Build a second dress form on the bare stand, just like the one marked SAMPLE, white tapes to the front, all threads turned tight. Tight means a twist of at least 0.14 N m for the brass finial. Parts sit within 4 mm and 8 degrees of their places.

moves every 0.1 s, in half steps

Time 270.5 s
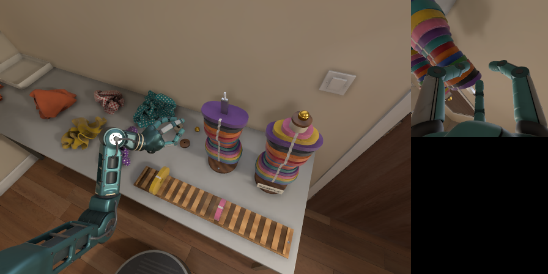C554 R463644368572518567478414546042t500470653i525515653m475515653e406651280

R459548485470476493500
R458548483470476493500
R459548480470476493500
R460550477470476493500
R461548475470476493500
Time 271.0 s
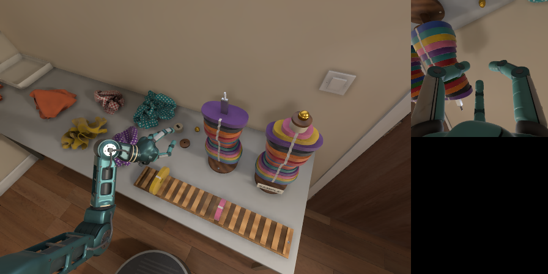C554 R451658363557534575459433562043t500470653i525515653m475515653e403655272

R461546470470476493500
R462548468470476493500
R464548467470474493500
R464546464468474494500
R465544461468476494500
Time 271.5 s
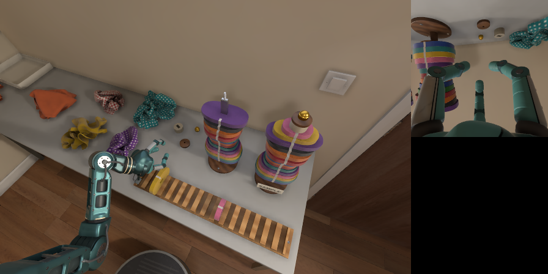C554 R441671355543552574441454566043t500470653i525515653m475515653e400659263

R466544459470476493500
R467544456470476493500
R468542453468476494500
R472540452468476494500
R473538449469476495500
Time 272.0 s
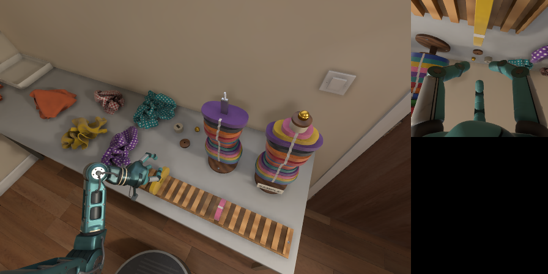C554 R432682343531569565425476561043t500470653i525515653m475515653e399661254

R474536446469476495500
R475536445469476495500
R478534446471476494500
R482530449472478494500
R486522458478484495500
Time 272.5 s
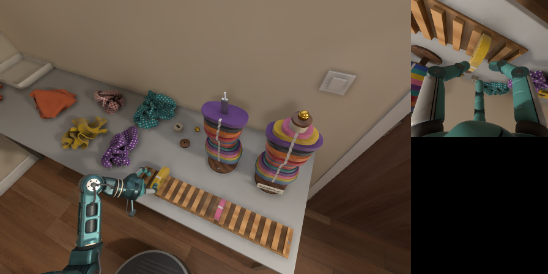C554 R426692329523583550412495548043t500470653i525515653m475515653e398663245

R490514471485490496500
R494508483491494500500
R496504493496496500500
hold
hold
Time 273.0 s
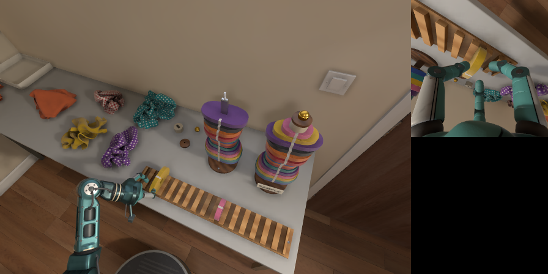C554 R424694324521587545410500543043t500470653i525515653m475515653e398663243

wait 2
R502504504
R504510507500502500500
R505518511
R505524515499502498500
R505528515
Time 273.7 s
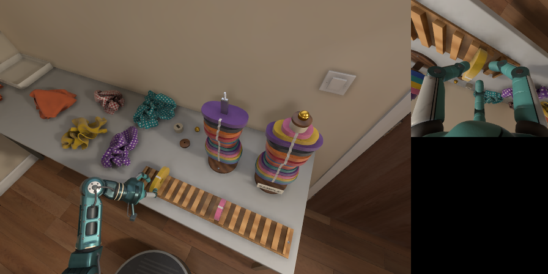C554 R425696326522587545410500544043t500470653i525515653m475515653e398663244

R506526513
R504520509
R503514505
hold
hold
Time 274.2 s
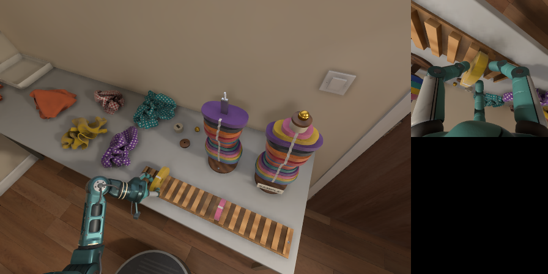C554 R426702328522587544410501544043t500470653i525515653m475515653e398662246

R500500500
hold
Rt500504500i497498500m503498500
Rt500506500i495497500m505497500
Rt500506500
Rt500506500i495497500m505497500
Rt500506500i495497500m505497500
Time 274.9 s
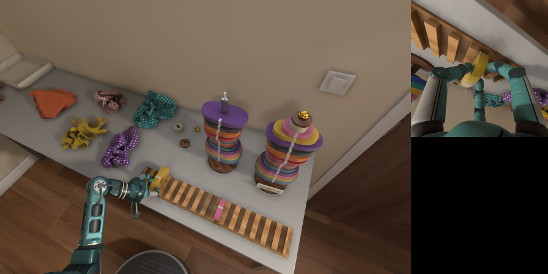C554 R426702328522587544410501544032t500476653i521512653m479512653e398662246

Rt500501500i495497500m505497500
Rt500500499i499499499m506497499
Ri500500499m506496499
Rt500504499i497498499m502499499
Rt500510497i490494496m508495496
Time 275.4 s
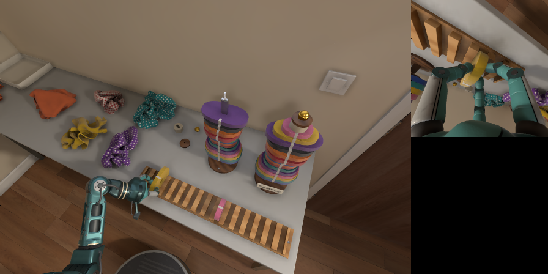C554 R426702328522587544410501544026t500476653i518511652m484510653e398663246

Rt500516494i483490492m514491491
Rt500518492i481489489m519489488
R500498500i484490491m517490490
R500492500t500517492m514491492
R501482502i488492493m511493494
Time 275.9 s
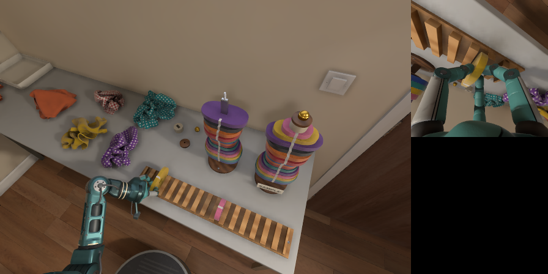C554 R426701328522587544410501544014t500480652i511507650m489506650e398662246

R501466502501500502500i489492493m510493494
R502452504504502503500i489492493m510492494
R507440510509504505500i489492493m510492494
R512436516516508505500i489491493m510492494
R517434525524512508500i489491493m510491494
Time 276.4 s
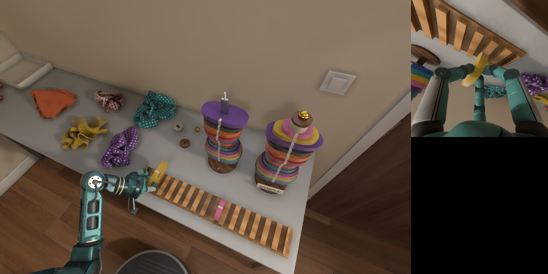C554 R427689330521585549412495547014t500480652i511506650m489506650e398662249

R519436531529516510500i489491493m509491494
R523436538532520511500t500517492i490491493m509491494
R524440544534520510500i490490493m509491494
R527440551534522510500i490490493m509490494
R528440553534522510500t500516492i490490493m508490494
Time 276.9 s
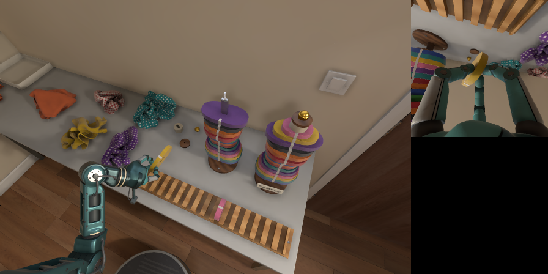C554 R433673341524570567422473556014t500480652i511506650m489506650e400661256

R531438554534522510500i490490493m508490494
R532438551533522508500i490489493m508490494
R535434549533522508500i490489493m508490494
R534434546534522510500i491489493m508489494
R536432542534522510500i491489493m507489494
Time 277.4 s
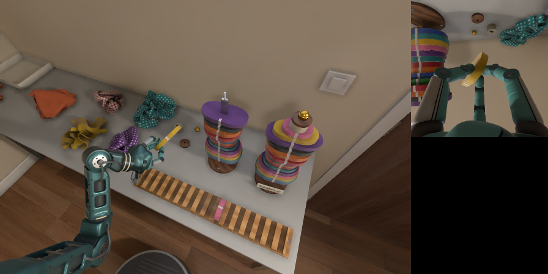C554 R442656354533551579437450559014t500480652i511506650m489506650e403657267

R539430539532522511500i491489493m507489494
R540428536532520511500i491489493m507489494
R540426532534520510500i491489493m507489494
R543426528534520510500i491489493m507489494
R543424524534520510500i492488493m506489494
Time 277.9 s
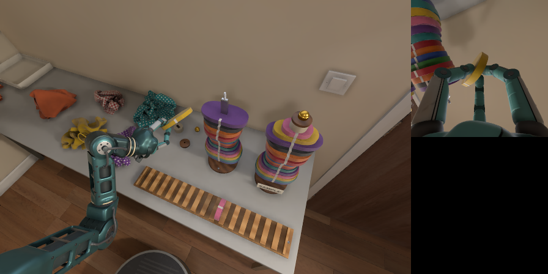C554 R451639363543532584451430552014t500480652i511506650m489506650e408652277

R544422521534522510500i492488494m506489495
R543422519533520513500i492488494m506489495
R545422514533520513500i492488494m506489495
R545422509535520512500t500517492i492488494m506489495
R546422507535520512500i492488494m505489495
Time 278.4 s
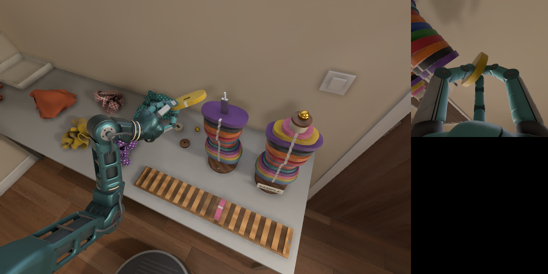C554 R464616368558511581470411534014t500480652i511507650m489506650e413645287

R545422505533518513500i492488493m505488495
R550432502530520512500i492488493m505488495
R556444501529522515500i493488493m505488495
R565464501526524516500i493488493m505488495
R574480501522526518500i493487494m504488496
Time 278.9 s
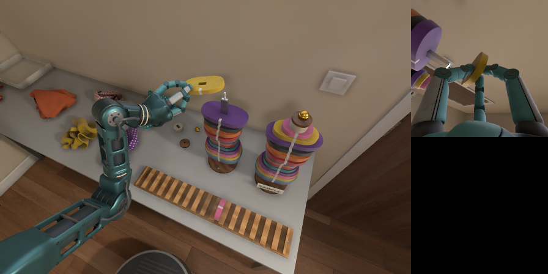C554 R479600368572499570486402513014t500480652i511507650m489506650e421637294

R574494501519526520500i493487494m504489496
R568500502516522519500i493487494m504489496
R552502501512516514500i493487493m505488495
R533502499506510508500i493487493m505489495
R515500499i494487493m505489495
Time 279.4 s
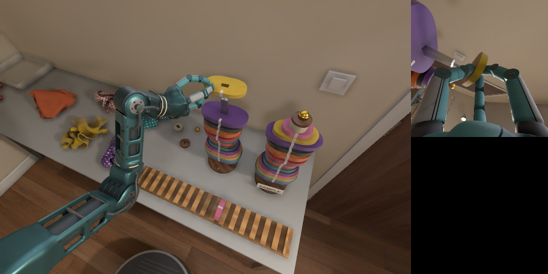C554 R494600368583502556501400501014t500480652i511507650m489506651e428631297

R504500500501502502500i494487494m504489495
Rt500517491i494487494m504489495
R498500501i494487494m504489495
Ri494487494m504489496
Ri494487494m504489496
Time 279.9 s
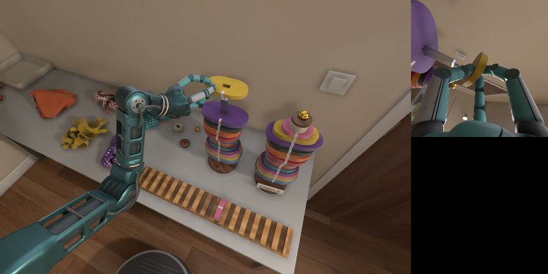C554 R495600368583502555502400501014t500481652i511507650m489506650e428630297

Ri494487494m504489496
Ri494487494m505489496
Ri494487495m505489496
R498502501i494487495m505489496
R496508502498502501500i494487494m505489495
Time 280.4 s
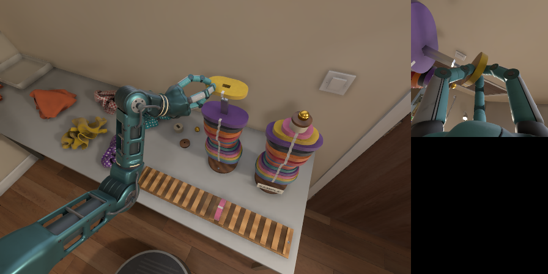C554 R495600368583502555502400501014t500481652i512507650m489507651e428630297

R496518502i494486494m505489496
R496526502498502501500i494486494m505489496
R497534499i494487494m505489496
R497540499i494487494m505489495
R500542500i494487494m505489495
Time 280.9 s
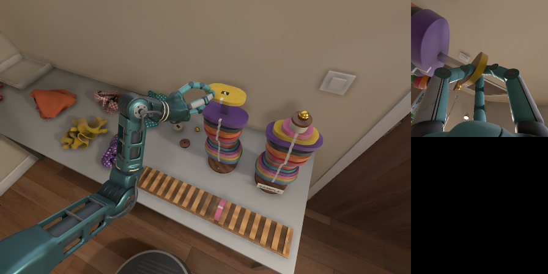C554 R494607368584503554502400502014t500481652i512507650m489507651e426634295

R500538500i494487494m505489495
R500528500i494487494m504489496
R499520498i494487494m504489496
R500510500i494487494m504489496
Ri494487494m504489495
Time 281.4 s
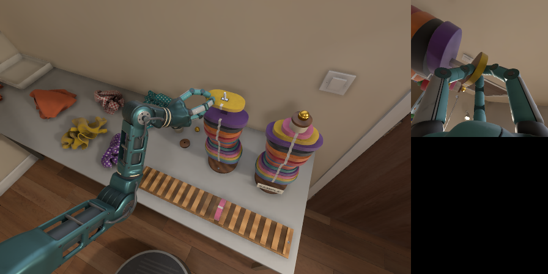C554 R494614369584503554502400502014t500481652i512507650m489506651e425637292

R500500500i494487494m505489495
Rt500517491i494487494m504489495
Rt500513494i495490496m505494497
Rt500504498i498496499m501497499
Rt500499500i501500500m499500500
Rt500499500i501501500m499501500
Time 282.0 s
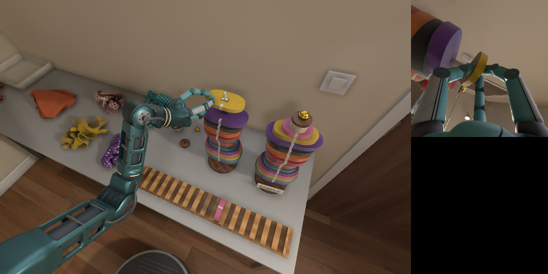C554 R494614368584503554502400502017t500478652i512507651m488507651e425637292

Rt500500499i502501500m498501500
Rt500500499i502501500m498501500
Rt500496499i507504500m493504500
Rt500489500i515509501m484509501
Rt500488500i517510501m484509501
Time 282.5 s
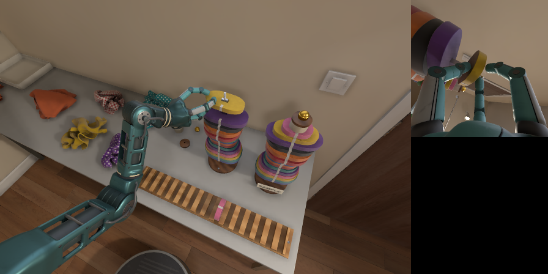C554 R494614368584503554502400502038t500469652i522513651m478513651e425637292

Rt500493500i510506501m490506501
Rt500499500i503502501m497502501
R497504499
R496508497
R490512494
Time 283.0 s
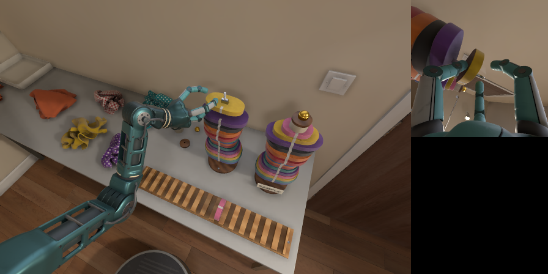C554 R494615368584503554502400502050t500465652i528516652m472516652e424638292

R483514488
R475510486
R473506482
R477502485
R484500490
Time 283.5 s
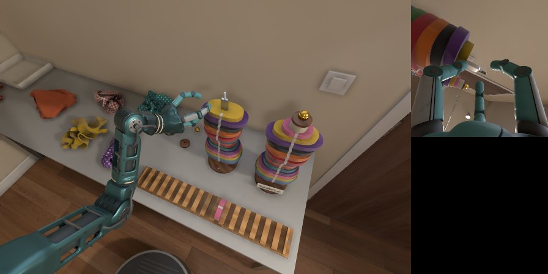C554 R488617364584503554502400502050t500466652i528516652m472516652e421641289

Rt500502500
hold
R500500500
hold
R499500498t500502500i498499500m502499500
R498502496495498498500i496498499m504498499
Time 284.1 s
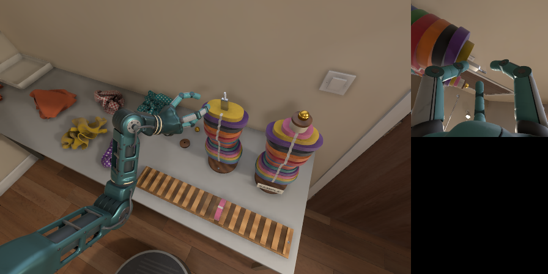C554 R487617364584503554502400502047t500468652i528516652m473516652e420642288

R497506490492496497500t500510497i487492495m513493495
R496512482486490494500t500502500i498499500m502499500
R494518474479486493500t500508498i491495497m509495497
R493524468473482491500t500496502i506503503m494503503
R494528465472480489500
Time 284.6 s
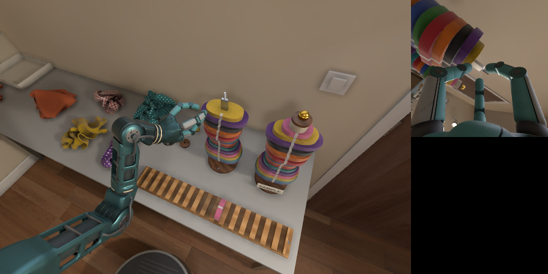C554 R486621358578508562495402519033t500474652i521512651m479512651e420645284

R499534467470480488500
R508538471471480485500
R514542475471478485500
R517548476471478485500
R519550475471478485500
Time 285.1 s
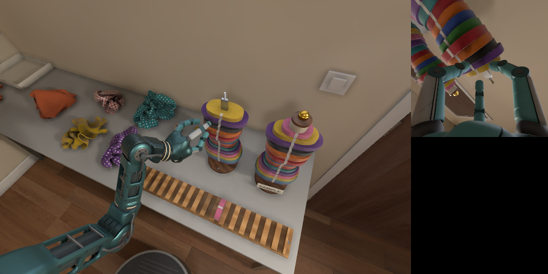C554 R488632352566517573477412542043t500470653i526515653m474515653e421650275

R518552473471480485500
R516554470471480487500
R515554468471480487500
R514556464470478488500
R510558462470478488500
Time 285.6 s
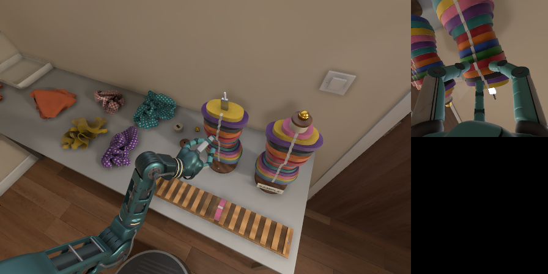C554 R492647344554531578458429557043t500470653i526515653m474515653e421654267

R508558458470478488500
R507558456470480488500
R507558454469480491500
R505560451469478491500
R505560446469478491500
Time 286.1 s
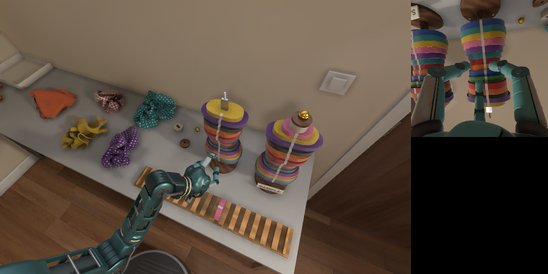C554 R493662332542548577441450563043t500470653i526515653m474515653e418658258

R501560444469478491500
R499558443470480493500
R498560441468480494500
R496560437468478494500
R495558436468478494500
